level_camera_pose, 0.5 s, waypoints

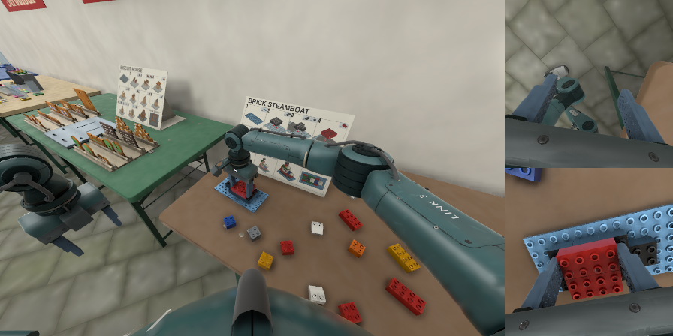R -41 446 415, 0 100 0, -81 0 59, 63. L -366 377 204, 0 100 0, 52 0 86, 73. Base. Head 0 40. Camera 1259, 0 64 77, 100 0 0
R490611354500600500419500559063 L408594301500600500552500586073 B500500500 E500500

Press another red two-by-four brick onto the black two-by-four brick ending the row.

R490611354499600500419500559073 L408594302500600500552500586073
